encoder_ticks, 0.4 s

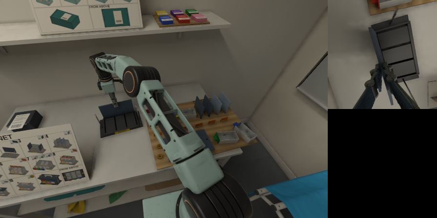R joints -16 69 23 41 -23 74 116, 656 280 129, 0 -1 -100, -99 -12 0, 5. Torso joints 424. Base. Head -12 47. Camera -2 118 739, 66 -14 -73, -21 -98 0
1862,2829,2313,2516,1786,2886,3363,5,424,0,0,2048,1910,2585

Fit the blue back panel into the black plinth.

1861,2837,2310,2516,1786,2878,3362,0,424,0,0,2048,1910,2585
